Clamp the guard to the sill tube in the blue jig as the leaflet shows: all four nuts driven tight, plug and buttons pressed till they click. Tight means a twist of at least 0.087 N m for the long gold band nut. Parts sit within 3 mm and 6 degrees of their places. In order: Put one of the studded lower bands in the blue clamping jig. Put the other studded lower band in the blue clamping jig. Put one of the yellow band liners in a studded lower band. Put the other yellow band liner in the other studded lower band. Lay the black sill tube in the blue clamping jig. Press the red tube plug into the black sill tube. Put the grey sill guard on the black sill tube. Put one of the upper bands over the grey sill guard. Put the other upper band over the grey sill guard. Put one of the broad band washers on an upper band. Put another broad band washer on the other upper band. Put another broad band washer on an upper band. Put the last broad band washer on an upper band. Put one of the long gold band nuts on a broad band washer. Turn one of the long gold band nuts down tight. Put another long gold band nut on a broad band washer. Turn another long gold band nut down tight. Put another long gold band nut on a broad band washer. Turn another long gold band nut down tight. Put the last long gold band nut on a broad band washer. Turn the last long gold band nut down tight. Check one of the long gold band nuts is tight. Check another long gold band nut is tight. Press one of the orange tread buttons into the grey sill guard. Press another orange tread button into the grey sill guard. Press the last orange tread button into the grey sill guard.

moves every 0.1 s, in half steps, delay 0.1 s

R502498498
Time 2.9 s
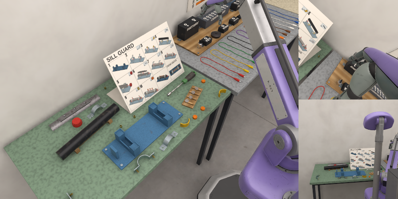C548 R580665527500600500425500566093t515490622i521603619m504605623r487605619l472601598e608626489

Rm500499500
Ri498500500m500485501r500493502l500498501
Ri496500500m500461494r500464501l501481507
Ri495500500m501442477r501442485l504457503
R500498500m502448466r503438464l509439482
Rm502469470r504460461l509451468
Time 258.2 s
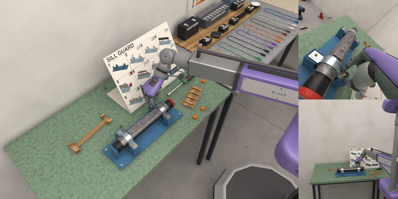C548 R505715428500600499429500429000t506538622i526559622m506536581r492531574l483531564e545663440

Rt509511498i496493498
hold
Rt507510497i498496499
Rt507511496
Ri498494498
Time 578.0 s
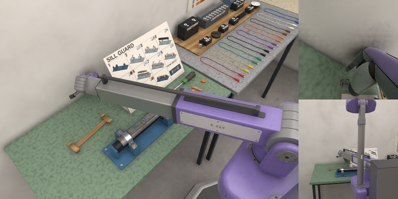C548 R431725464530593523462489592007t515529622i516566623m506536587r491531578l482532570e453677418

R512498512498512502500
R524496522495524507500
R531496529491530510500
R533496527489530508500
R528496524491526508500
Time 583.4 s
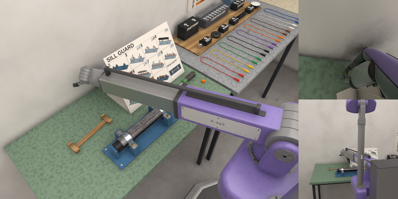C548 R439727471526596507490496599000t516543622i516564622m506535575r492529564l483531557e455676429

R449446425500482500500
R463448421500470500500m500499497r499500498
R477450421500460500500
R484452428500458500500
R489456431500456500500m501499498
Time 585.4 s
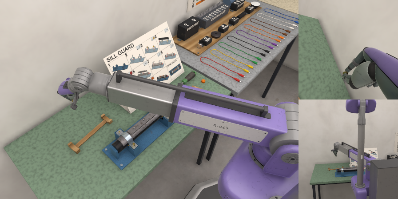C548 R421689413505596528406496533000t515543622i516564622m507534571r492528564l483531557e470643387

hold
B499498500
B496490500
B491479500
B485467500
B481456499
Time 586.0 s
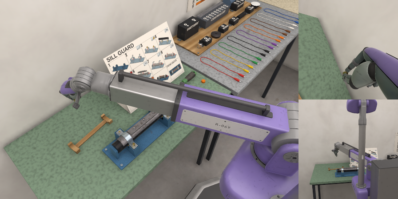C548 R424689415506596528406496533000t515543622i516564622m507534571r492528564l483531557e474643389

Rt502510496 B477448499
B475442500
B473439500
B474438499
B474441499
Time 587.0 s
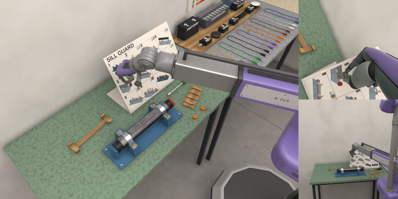C548 R478689440505596527406495534000t516543622i516564622m507533571r492528564l483531557e526643413

hold
hold
hold
hold
R498506478500484500500
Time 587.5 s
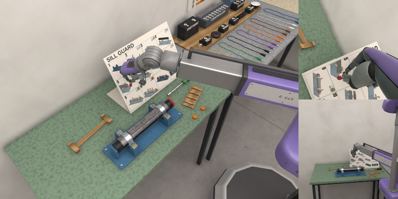C548 R480689441505596528406496534000t516543622i516564622m507533571r492528564l483531557e529643415

R494514454500470500500
R490520439500460500500
R491520437500458500500
R489522435498456500500t500511496
R489522435498456502500
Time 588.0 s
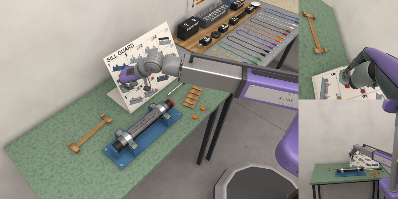C548 R478693431499596528401496511000t516543622i516564622m507533571r492528564l483531557e531646411

R490522437498458502500
R489520435498458500500
R489520435498456500500
R490522437498456500500
R490524437500456500500
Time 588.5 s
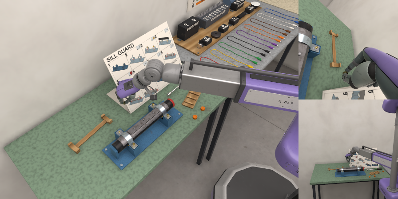C548 R474698415489596526403496476000t516543622i516564622m507533571r492528564l483531557e531651407

R489522435500456500500
R489520435498456500500
R490520437498458500500
R488522439498458500500
R489520443498462500500
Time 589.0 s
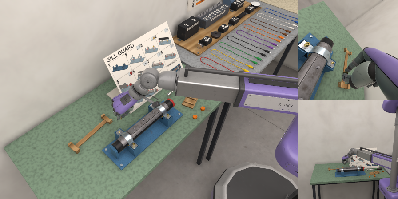C548 R471704400481596521418496443000t516543622i516564622m507533571r492528564l483531557e526656403

R494512464498474500500
hold
R504498499
hold
R502498500
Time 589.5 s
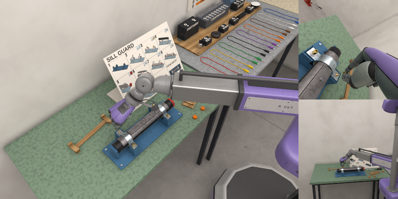C548 R469707392477596517430496429000t516543622i516564622m507533571r492528564l483531557e523659402

R502500500498500500500
R502504500496500499500
R502508502495500497500
R502510502495500497500
R502512502
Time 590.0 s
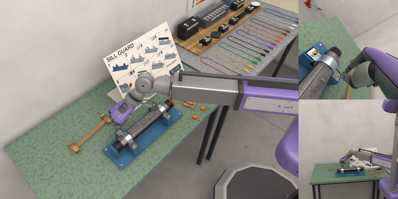C548 R469708392478597514429495429000t516543622i516564622m507533571r492528564l483531557e522660402

R504510501
R504510501
R502508500
R502506500
R502504500
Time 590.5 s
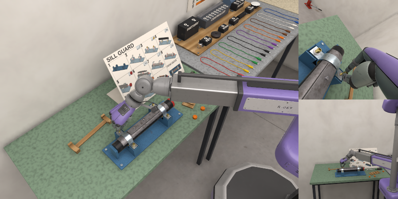C548 R469712392479597513429494429000t516543622i516564622m507533571r492528564l483531557e522662403

R502504502
R502504500
R502502500
R502502500
R502502502
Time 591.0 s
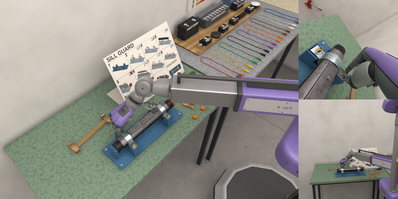C548 R469713392479597513429494429000t516543622i516564622m507533571r492528564l483531557e522664403

R502502502
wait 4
R504500501
hold
R502498500
R502496502
hold
R502498502
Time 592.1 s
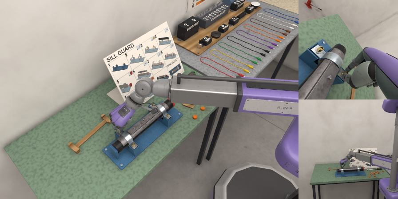C548 R469714392479597513429494429000t516544622i515564623m507534571r492528564l483531557e522664403

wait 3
R504496501t500505498i500497499m500500499r500500499
Rt500499500i500501500m500500499r500499500
Rm500500499r499500500
R502498500m500500499r500501500
Rt500499500i500499500m500500499r500501500
R502496500t500498500i500501500m500500499
Rt500494500i500505500m500500502r500500501l500500501
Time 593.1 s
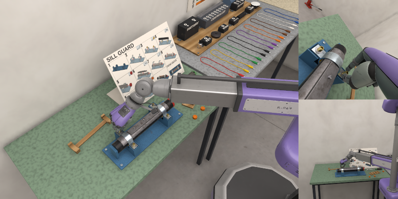C548 R469714392479597513429494429000t516542622i515567623m507534571r492529565l483531557e522664403

Rt500487500i500508500m500501507r500500503l500499505
Rt500485500m499501511r499501509l500500509
Rt499488500i499503500m499501509l500500506
Rm500501503r499501506l500502508
Ri500498500m500501503r500502504
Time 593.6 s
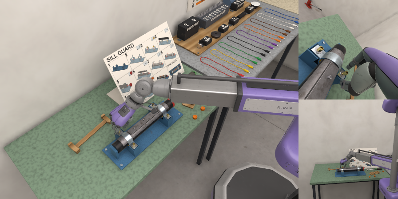C548 R469714392479597513429494429012t515527622i515574623m506535582r491530573l482531564e522664403

Ri500497500m500501503r500501503l500501505
Ri500497500m500501505r500501502
R502496500i500497500m500501503r500500501
Rm500501502l500501502
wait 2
R498498500492500489500t500503500i500495500
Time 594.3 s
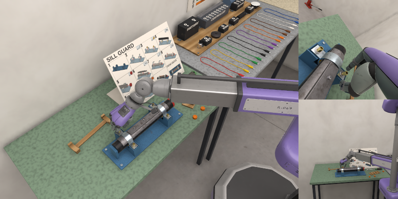C548 R469713392479597513429494429013t515525622i515570623m506536586r491531578l482532570e522664403

R494500499484498476500t500503499i500494499l501500500
R490502500479498469500t501507498i501490499m500499497r500499497l501499498
R490502500481498471500t500502500i500499500m500500501r500501500l501500500
R496500501487500482500t500501500i500501500m500500501r500501500
R500498500494500491500t500506499i501495499m500499498r500500498l501500499
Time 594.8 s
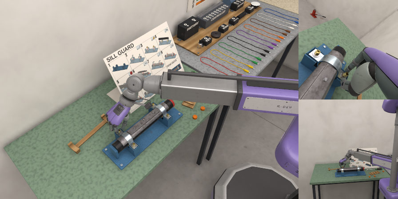C548 R468714391496600502430498429003t516531621i516562622m506536585r491531577l482532569e512663408

Rt500500501i500501500m500500501r500499500l500500501
Rm500500501
R502496502m500501502r500500501
Rt500499500
hold
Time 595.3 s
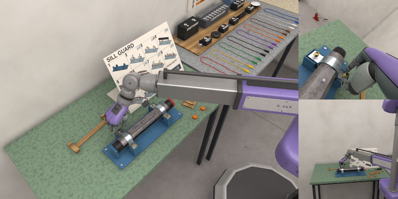C548 R468714391500600500429500429005t515530622i516564622m506536587r492531578l482532570e510663409

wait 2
Rt500502500i500503500
Rt500505500i500499500
Ri499500500
Rt500505500
Rt500504500i500499500
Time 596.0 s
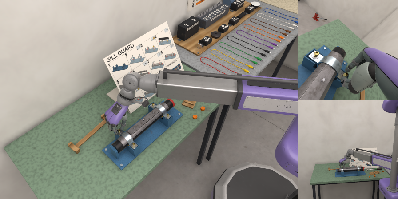C548 R468714391500600500429500429001t515535622i515565623m506537587r492531578l482532570e510663409

hold
Rt499504500i500498500
Rt500504500i501496500
Rt500499500i501495499
R500498500i501495499
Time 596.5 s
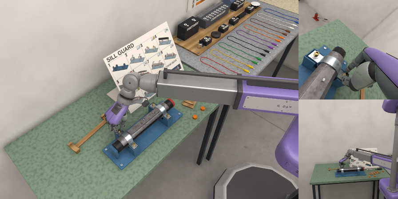C548 R468714391500600500429500429000t515538623i516562622m506537587r492531578l482532570e510663409

Ri500499500
Rt500507498i500498500m500499499r500500499
Rt501512496i501494499m500498496r500499496l501500497
Ri501492498l502499496
Ri501492498m500498496r500499496
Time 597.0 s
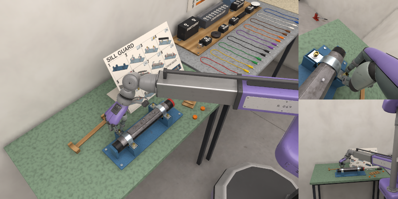C548 R468714391500600500429500429000t515538622i516559622m506536586r492531577l482532569e510663409

Rt501510497i501492498m500498496r500499496l502500496
Rm500498496r500499496l501499496
Rt501511496m500498496r500499496l501499496
Rm500499496r500499496l501499496
Rm500499496r500499496l501500497
Rm500499496r500499496l501500497
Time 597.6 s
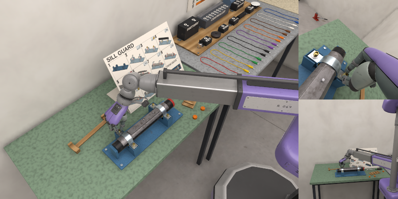C548 R468714391500600500429500429000t515538622i516559622m506534580r492529570l484530561e510663409

Rm501499496r500499496l500500498
Rm501499496r500499496
Rm500499496l500501499
Rm500499496r500500497l500501499
hold
Rm500500497
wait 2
Rt501504498i501496499m500500503r500500502l500500502
Rt500496500i500504501m500500505r500500503l500500503
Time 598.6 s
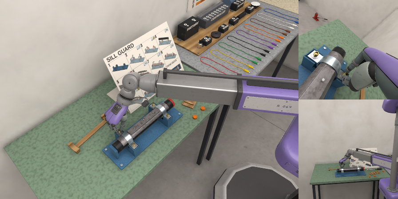C548 R468714391500600500429500429000t515538622i516559622m507532571r492528565l483531557e510663409

Rt499495500i501504501m500501505r500501504l500500504
Rt495497500i504503501m500501504r500501504
Rt491501500i508499500m500501503r500501504l500500503
Rt490505500i509496499m500501503
Rt493506500i506495499m500501503r500500502l500501502
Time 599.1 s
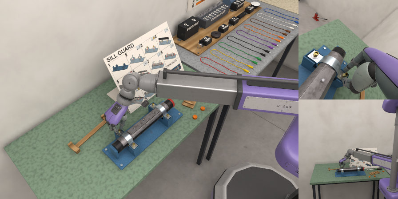C548 R468714391500600500430500429000t507536622i524560622m507533578r492529571l483531562e510663409

Rt500508500i501494499r500500502l500501502
Rt506511498i497491498m500500502
Rt509514497i495490497m500500502
Rt508511498i496494498r500501501l500500501
Rt507509497
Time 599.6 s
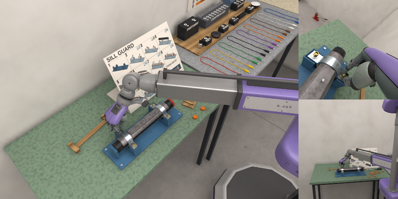C548 R468714391500600500430500429000t509538623i523554621m507536580r492529573l483532564e510663409

Rt507510497m500499502
Rt507510496i498495498r500500501
Rt507511496i497494498
Rt507511495i497493497
Ri497492497
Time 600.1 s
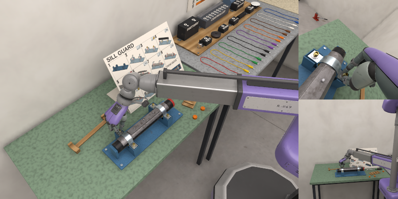C548 R468714391500600500430500429000t513538623i520557622m507535581r492530575l483532564e510663409

Rl500500501
Rt505512495m500500502
Rt501500499i499502500
Rt501497500i499504501
Rt500496500i499505501
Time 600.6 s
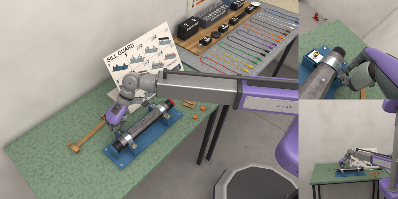C548 R468715391500600500430500429000t516537622i516560622m507535583r492530575l483532565e510663409

Rt497497500i502503501
Rt492500500i507500501
Rt489504500i510496500
Rt490506500i509495499
Rt496507499i503494498
